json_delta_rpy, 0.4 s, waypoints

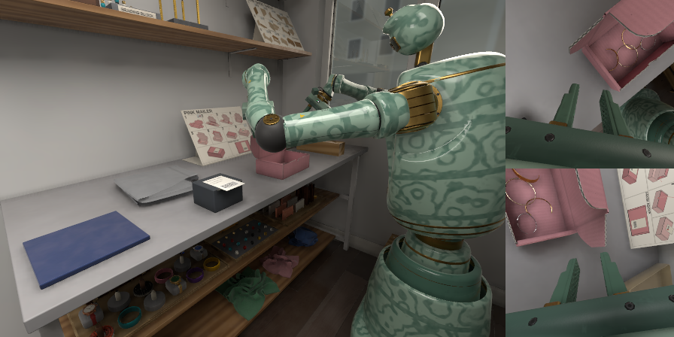R 586 -135 213, 58 26 -77, 81 -2 59, 30. L 585 204 192, 19 -31 -93, -79 -62 5, 30. Base. Camera 9 909 338, 63 -72 -30, -76 -65 -2

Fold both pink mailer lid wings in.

{"right": {"position": {"x": 48.5, "y": -14.4, "z": -12.6}, "rotation": {"roll": 10.6, "pitch": 23.0, "yaw": 6.0}}, "left": {"position": {"x": 48.2, "y": 6.6, "z": 9.9}, "rotation": {"roll": -2.9, "pitch": -7.3, "yaw": -28.0}}, "base": {"forward": 0.1, "left": -0.1, "turn_left": 0.0}}
